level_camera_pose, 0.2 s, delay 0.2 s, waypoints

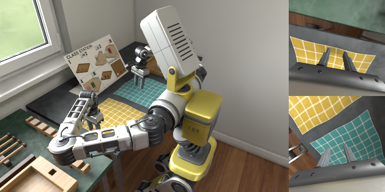R -33 689 1034, -9 99 -10, -66 2 75, 43. L -253 755 728, 0 100 0, -84 0 54, 40. Base. Camera 1660, 0 60 80, 100 0 0
R492672509491599490434502575043 L437689432500600500416500554040 B500500500

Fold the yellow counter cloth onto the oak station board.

R476678490498600496421501561043 L437689432500600500416501554040
